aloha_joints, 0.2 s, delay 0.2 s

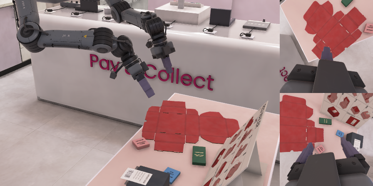R joints 35 35 -32 79 -44 -48 41, 673 -305 243, 61 -1 -80, 42 -84 33, 94. L joints 43 -11 -35 55 -18 -78 15, 650 -49 242, 37 0 -93, -57 -79 -23, 0. Torso joints 661. Base. Camera 1163 -1378 795, -40 81 -43, 89 45 1
[0.753, -0.185, -0.604, 0.964, -0.307, -1.360, 0.264, 0.00, 0.611, 0.616, -0.562, 1.383, -0.760, -0.840, 0.718, 1.00, 0.661, 0.000, 0.000, 0.000]

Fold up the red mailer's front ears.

[0.753, -0.185, -0.603, 0.965, -0.307, -1.361, 0.264, 0.00, 0.582, 0.326, -0.358, 1.329, -0.522, -1.127, 0.245, 1.00, 0.660, 0.000, 0.000, 0.000]
